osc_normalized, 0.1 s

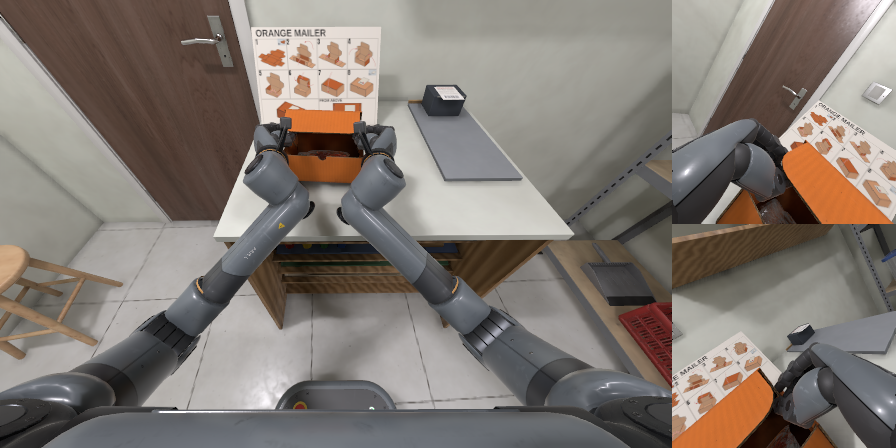R 656 -62 932, 81 50 -29, 54 -84 7, 5, tips 17 36 123, 25 59 126, 6 56 127, -13 50 120. L 667 114 932, 84 -46 -29, -50 -86 -6, 4, tips 18 -39 123, 25 -62 126, 6 -56 126, -13 -54 120. Base. Head 0 50. Camera 125 0 1225, 64 0 -76, 0 -100 0

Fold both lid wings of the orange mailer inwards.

[-0.008, -0.007, -0.011, -0.002, -0.006, 0.011, 0.99, 0.000, 0.000, 0.000, 0.000, 0.000, 0.000, 0.000, 0.000, 0.000, 0.000, 0.000, 0.000, -0.007, 0.003, -0.011, -0.004, -0.002, 0.021, 1.00, 0.000, 0.000, 0.000, 0.000, 0.000, 0.000, 0.000, 0.000, 0.000, 0.000, 0.000, 0.000, 0.000, 0.000, 0.000, 0.000, 0.000]
